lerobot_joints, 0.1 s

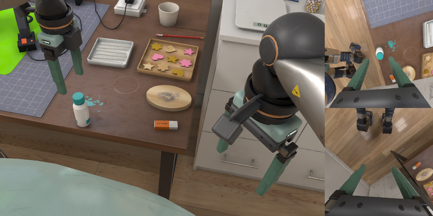R joints 119 -3 -92 69 -61 97 -107, 405 68 221, 0 0 -100, 0 100 0, 80. L joints 42 113 -31 114 111 -95 -44, 276 470 154, 1 -1 -100, 82 58 0, 60. Torso joints 194. Camera 139 -69 632, 41 54 -73, 83 -56 4
{"right_j1.pos": 119.5, "right_j2.pos": -3.1, "right_j3.pos": -92.2, "right_j4.pos": 68.5, "right_j5.pos": -61.1, "right_j6.pos": 97.1, "right_j7.pos": -107.2, "right_grip.pos": 100, "left_j1.pos": 41.9, "left_j2.pos": 112.8, "left_j3.pos": -30.8, "left_j4.pos": 113.7, "left_j5.pos": 111.2, "left_j6.pos": -94.5, "left_j7.pos": -43.7, "left_grip.pos": 75, "t1.pos": 193.5}

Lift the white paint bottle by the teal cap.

{"right_j1.pos": 119.5, "right_j2.pos": -3.1, "right_j3.pos": -92.2, "right_j4.pos": 68.6, "right_j5.pos": -61.2, "right_j6.pos": 97.1, "right_j7.pos": -107.1, "right_grip.pos": 100, "left_j1.pos": 43.2, "left_j2.pos": 112.6, "left_j3.pos": -33.4, "left_j4.pos": 114.7, "left_j5.pos": 110.0, "left_j6.pos": -93.7, "left_j7.pos": -51.9, "left_grip.pos": 70, "t1.pos": 193.4}
